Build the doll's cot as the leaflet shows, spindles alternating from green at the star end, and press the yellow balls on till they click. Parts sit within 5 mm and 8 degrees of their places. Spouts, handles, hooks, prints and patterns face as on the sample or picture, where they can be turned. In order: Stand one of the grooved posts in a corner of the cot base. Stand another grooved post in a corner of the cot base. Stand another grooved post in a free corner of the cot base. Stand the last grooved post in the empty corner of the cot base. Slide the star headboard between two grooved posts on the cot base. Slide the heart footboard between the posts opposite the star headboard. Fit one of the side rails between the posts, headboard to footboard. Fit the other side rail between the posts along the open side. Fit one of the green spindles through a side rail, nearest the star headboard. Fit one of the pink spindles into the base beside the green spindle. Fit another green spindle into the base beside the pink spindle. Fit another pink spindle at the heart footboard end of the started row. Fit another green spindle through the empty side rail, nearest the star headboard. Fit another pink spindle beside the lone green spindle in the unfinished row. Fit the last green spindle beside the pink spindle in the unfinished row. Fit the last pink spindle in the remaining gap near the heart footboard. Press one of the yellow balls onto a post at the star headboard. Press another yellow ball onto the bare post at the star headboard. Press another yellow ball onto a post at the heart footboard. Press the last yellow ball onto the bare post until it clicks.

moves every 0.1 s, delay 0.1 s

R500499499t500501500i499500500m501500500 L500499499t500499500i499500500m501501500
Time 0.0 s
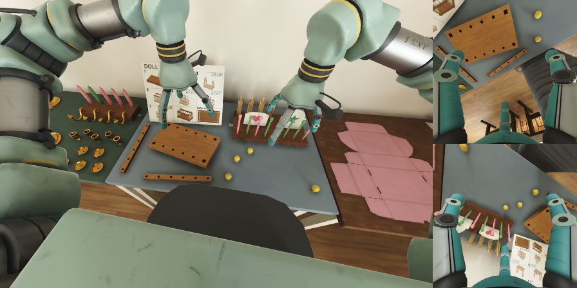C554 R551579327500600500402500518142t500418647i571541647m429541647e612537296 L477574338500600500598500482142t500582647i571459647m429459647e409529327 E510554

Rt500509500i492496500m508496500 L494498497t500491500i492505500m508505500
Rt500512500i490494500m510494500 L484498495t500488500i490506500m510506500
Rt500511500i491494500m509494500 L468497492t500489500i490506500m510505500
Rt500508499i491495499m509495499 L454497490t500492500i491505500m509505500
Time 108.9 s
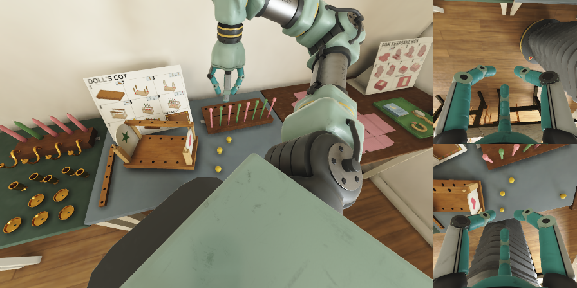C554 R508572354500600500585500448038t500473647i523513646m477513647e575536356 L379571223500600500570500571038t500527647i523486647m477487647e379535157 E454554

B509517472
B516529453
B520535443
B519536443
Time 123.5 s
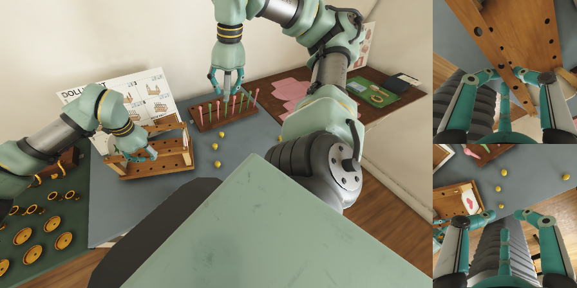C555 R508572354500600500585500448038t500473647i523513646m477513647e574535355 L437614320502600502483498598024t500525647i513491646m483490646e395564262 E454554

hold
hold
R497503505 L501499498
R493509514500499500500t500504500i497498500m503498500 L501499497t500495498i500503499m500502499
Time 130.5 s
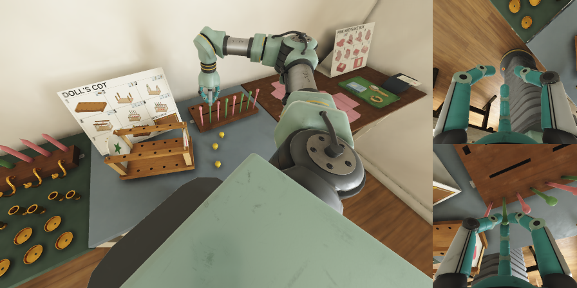C554 R493608392500600500591500458009t500487646i512507646m490506646e558547363 L379572223500600500483500599039t500527646i524486647m477486647e377539157 E454554

R490444501t500515492m519489488
R479443502i480489487m519490488
R469448503
R456461505
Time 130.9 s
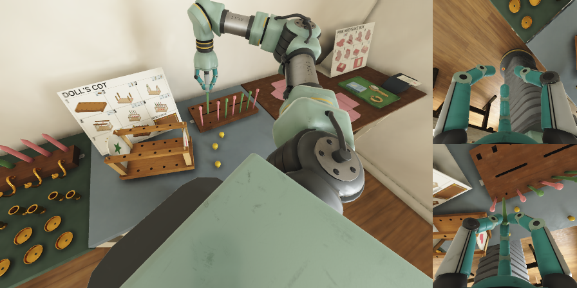C554 R490589393500600500591500458008t500488646i511507646m490505645e554539364 L379572223500600500483500599039t500527646i524486647m477486647e377539157 E454554

R447473506
R440484502t500514492i481489487m518490488
R439490496t500514493i482489488
R440494487
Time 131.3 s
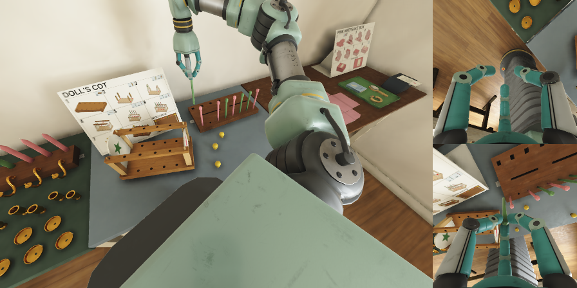C554 R472578395500600499591500458008t500488646i511507646m490505645e534531364 L379572223500600500483500599039t500527646i524486647m477486647e377539157 E454554

R443494479
R446493470m517491489
R449493464
R452494459t500512493i483490489m516492490
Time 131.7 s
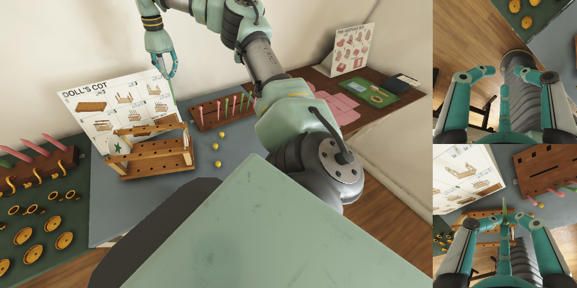C554 R450576389501600500591499458008t500488646i511506646m490505645e515529361 L379572223500600500483500599039t500527646i524486647m477486647e378539157 E454554

R455494457t500512494i484491490m515492491
R457494455t500511494
R458494453500500501500
R459495452
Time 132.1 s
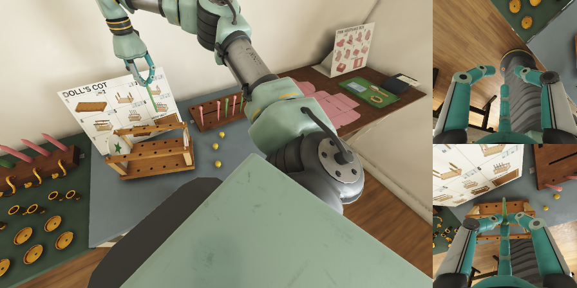C554 R433574374501600500591500458009t500488646i511507646m490506646e501527356 L380572223500600500483500599039t500527646i524486647m477486647e378539157 E454554

R461495453
R465496459
R471497466
R481501477
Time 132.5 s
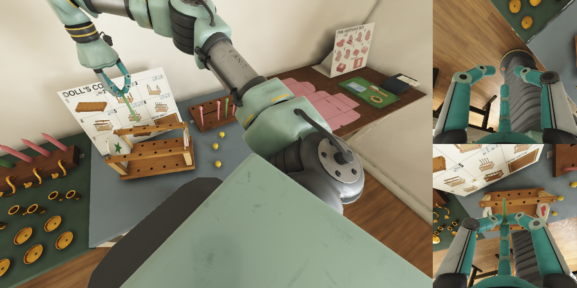C554 R418573357500600500591500458009t500488646i511507646m490505646e487526349 L380573223500600500483500599039t500527646i524486647m477486647e378539157 E454554

R490505487
R498505495
hold
hold
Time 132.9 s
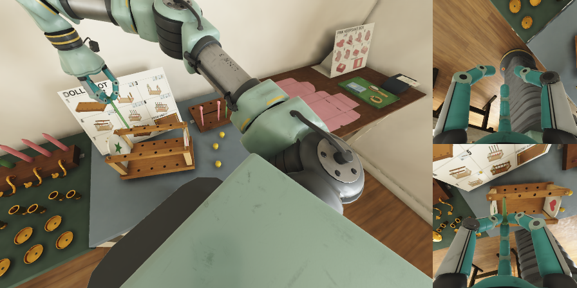C554 R412574351500600500591500458009t500488646i511507646m490505646e482527346 L380573223500600500483500599039t500527646i524486647m477486647e378539158 E454554

hold
hold
hold
R502499500
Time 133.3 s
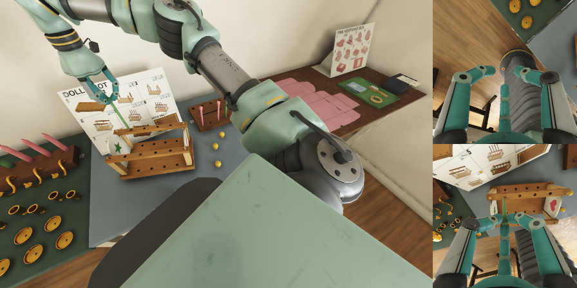C554 R412575351500600500591500458009t500488646i511507646m490505646e482527346 L380573223500600500483500599039t500527646i524486647m477486647e378539158 E454554

R503499501
hold
hold
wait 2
R501499498502500499500
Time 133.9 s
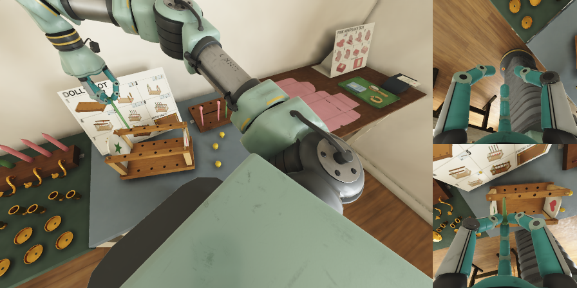C554 R412575351500600500591500458009t500488646i511507646m490505646e482527346 L380572223500600500483500599039t500527646i524486647m477486647e378539158 E454554

R500499497503500497500
R500501497
R501503498
R502505500
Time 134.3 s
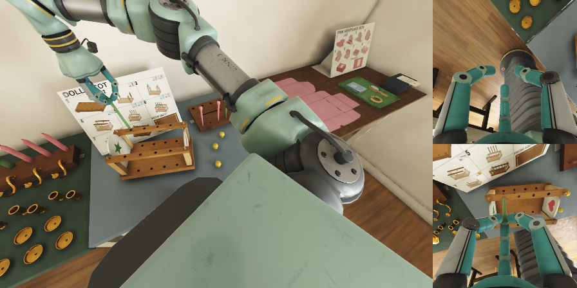C554 R412575351503600502591499458009t500488646i511507646m490505646e480526344 L380572223500600500483500599039t500527646i524486647m477486647e378539158 E454554

R502505500
R502505500
R502505500
R502506500
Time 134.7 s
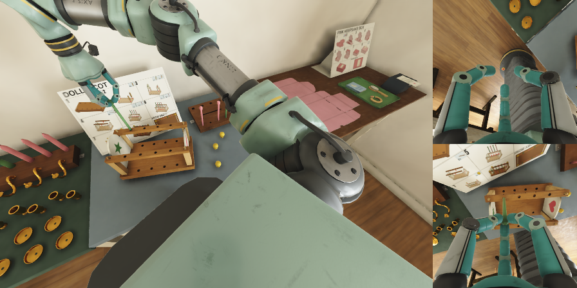C554 R412577351503600502591499458009t500488646i511507646m490505646e481528344 L380572223500600500483500599039t500527646i524486647m477486647e378539158 E454554

R502505500
hold
hold
R502499500
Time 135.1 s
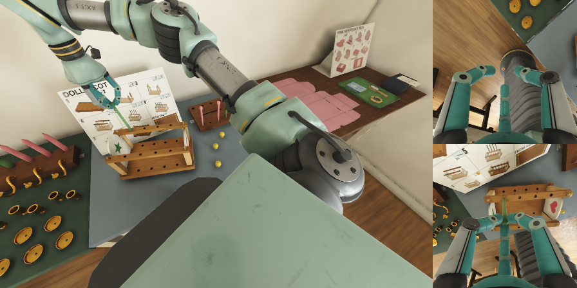C554 R412579351503600502591499458009t500488646i511507646m490505646e481529345 L380573223500600500483500599039t500527646i524486647m477486647e378539158 E454554

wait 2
R502507499
R502516499
R502527500
R502532500
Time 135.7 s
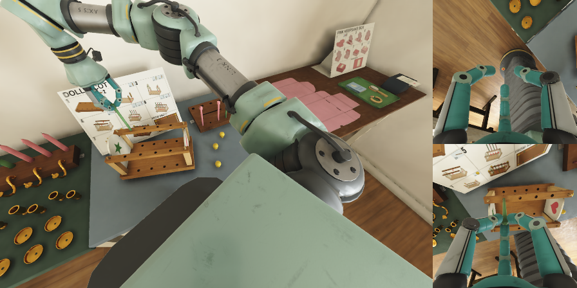C554 R412582351503600503591499458009t500488646i511507646m490505646e481531346 L380573223500600500483500599039t500527646i524486647m477486647e378539158 E454554

R502535500e498528504
R502535499e497528503
R502534500e497527502
R502531500e497522501
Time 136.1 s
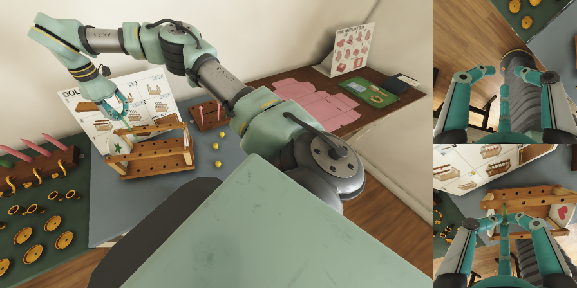C554 R412594351503600502591499458009t500488646i511507646m490505646e481539348 L380572223500600500483500599039t500527646i524486647m477486647e378539158 E454554

R502525500e497519500
R502519500
R502515499
R502513499
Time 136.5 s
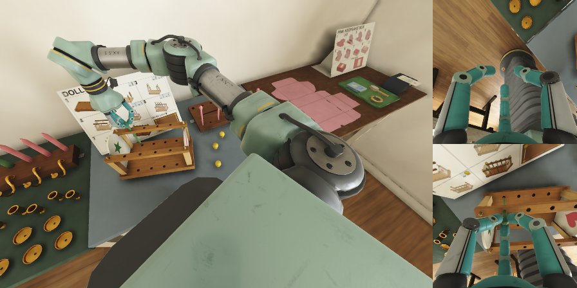C554 R412603351503600502591499458009t500488646i511507646m490505646e481545349 L380572223500600500483500599039t500527646i524486647m477486647e378539158 E454554

R502512500
R502512500
hold
hold
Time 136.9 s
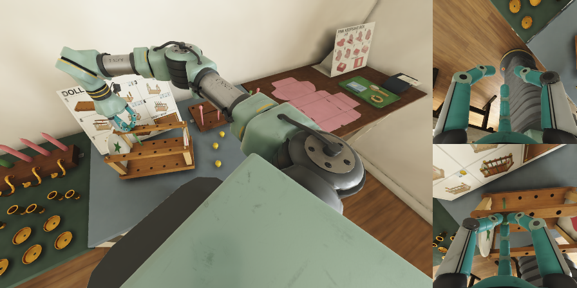C554 R412608351503600502591499458009t500488646i511507646m490505646e482549349 L380571223500600500483500599039t500527646i524486647m477486647e378538158 E454554

hold
Rt500512493i483490489
hold
Rt500509495i487492492m512494493
